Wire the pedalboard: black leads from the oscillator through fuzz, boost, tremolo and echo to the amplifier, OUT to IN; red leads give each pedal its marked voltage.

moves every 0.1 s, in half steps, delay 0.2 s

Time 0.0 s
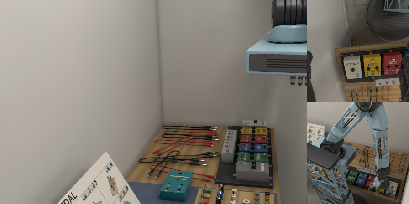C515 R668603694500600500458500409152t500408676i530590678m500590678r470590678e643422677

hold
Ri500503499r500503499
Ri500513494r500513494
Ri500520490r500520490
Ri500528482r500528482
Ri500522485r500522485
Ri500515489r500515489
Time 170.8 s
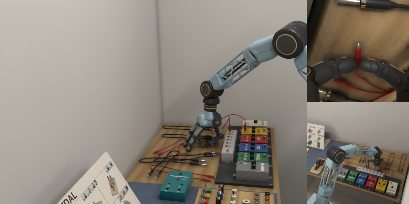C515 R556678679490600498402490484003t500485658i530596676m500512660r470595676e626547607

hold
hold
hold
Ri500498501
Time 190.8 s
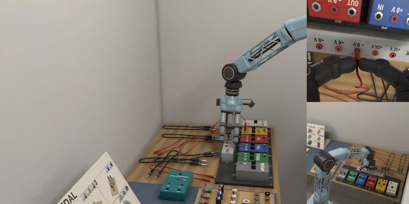C515 R578656663492600500482498402002t500485659i530595676m500511661r470596676e657528597

R502492506
R502494510
R501496513
R501496513
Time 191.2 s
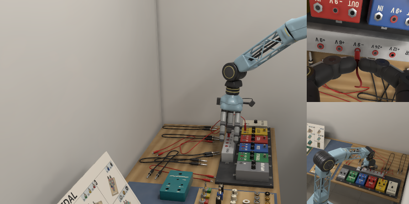C515 R579655664492600500482498402002t500485659i530595676m500511661r470596676e658528596

hold
hold
R500500500
hold
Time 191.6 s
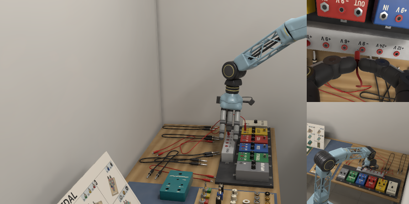C515 R579654666492600500482498402002t500485659i530595676m500511661r470596676e658528597

hold
R500500496501500502500
R500500489502500504500
R501498487502500506500
R500498489502500506500
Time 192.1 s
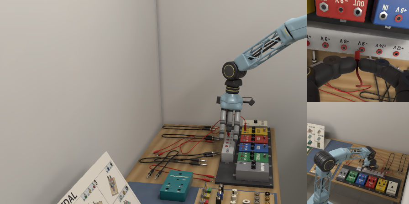C515 R579654665491600500482498402002t500485659i530595676m500511661r470596676e658528597

R500504494
R498510496
R497512499
R497510499
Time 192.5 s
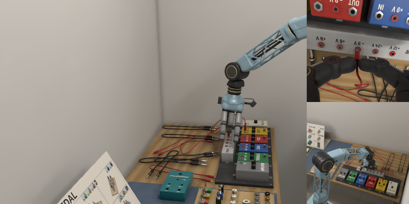C515 R579655663488599501482499402002t500485659i530595676m500511661r470596676e660527595

R496508502
R500500500
R500500500
hold
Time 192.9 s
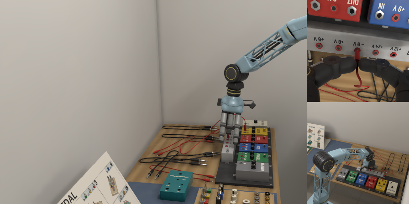C515 R578656663488599501482499402002t500485659i530595676m500511661r470596676e659528596

hold
hold
hold
Rt500518488m500473481
R498510501t500521485m500468476
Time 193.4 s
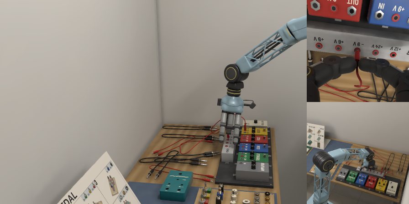C515 R578656663488599501482499402002t500485659i530595676m500511661r470596676e659528596

R500520500t500522485i500499500m500468475r500499500
R500526500502500499500
R502526499
R500520500
R500518500
